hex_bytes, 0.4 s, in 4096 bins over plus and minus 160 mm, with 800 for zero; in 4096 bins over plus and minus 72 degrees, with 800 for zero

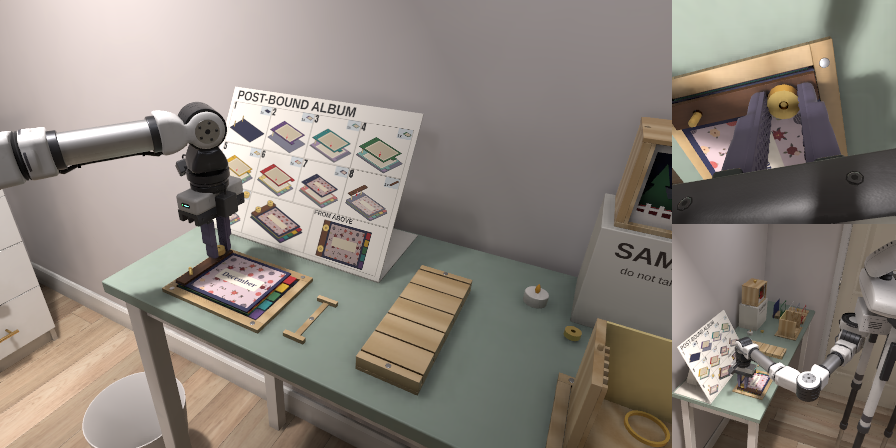R -211 430 693, 0 100 -1, 52 1 85, 21. Base. Camera 468, 0 48 88, 100 -1 0

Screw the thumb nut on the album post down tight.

8007FF8007F3801D45FF4800800800
